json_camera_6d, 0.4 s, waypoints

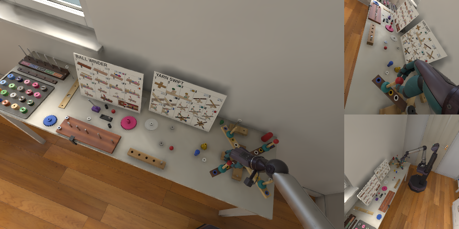R 281 232 884, -10 50 86, -61 -71 35, 17, tips 15 32 124, 25 64 125, 6 64 125, -10 43 56, -22 42 51. Base. Camera 1058, 10 -50 -86
{"arm": {"position": [0.281, 0.232, 0.884], "rotation": [-0.786, 0.492, -0.374, -0.610, -0.713, 0.345], "gripper": 0.017, "thumb": [0.015, 0.032, 0.124], "index": [0.025, 0.064, 0.125], "middle": [0.006, 0.064, 0.125], "ring": [-0.010, 0.043, 0.056], "little": [-0.022, 0.042, 0.051]}, "base": [0.000, 0.000, 0.000]}

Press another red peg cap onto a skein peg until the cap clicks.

{"arm": {"position": [0.281, 0.236, 0.891], "rotation": [-0.786, 0.492, -0.374, -0.610, -0.713, 0.345], "gripper": 0.002, "thumb": [0.016, 0.044, 0.120], "index": [0.023, 0.057, 0.123], "middle": [0.006, 0.058, 0.123], "ring": [-0.011, 0.043, 0.055], "little": [-0.022, 0.042, 0.051]}, "base": [0.000, 0.000, 0.000]}
